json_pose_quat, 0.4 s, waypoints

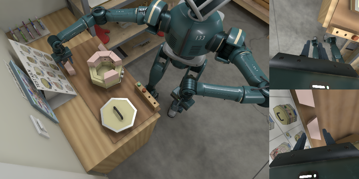R 437 -639 898, 0 1 -100, -91 41 0, 56. L 400 113 992, 1 0 -100, -36 -93 0, 27. Base. Camera 831 69 1872, -41 -21 -89, -48 88 2
{"right": {"position": [0.437, -0.639, 0.898], "rotation": [0.003, -0.545, 0.838, 0.003], "gripper": 0.056}, "left": {"position": [0.400, 0.113, 0.992], "rotation": [0.000, -0.983, 0.185, -0.003], "gripper": 0.027}, "base": [0.000, 0.000, 0.000]}

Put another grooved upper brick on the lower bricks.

{"right": {"position": [0.436, -0.640, 0.858], "rotation": [-0.002, -0.549, 0.836, -0.001]}}
